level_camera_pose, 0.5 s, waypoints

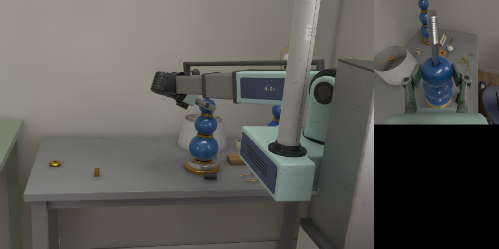R 108 431 1713, 77 44 47, 52 0 -86, 64. Base. Camera 1412, 2 29 96, 100 -7 0
R527608678577544547552500414064 B500500500

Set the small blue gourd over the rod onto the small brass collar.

R527608678577544547552500414081
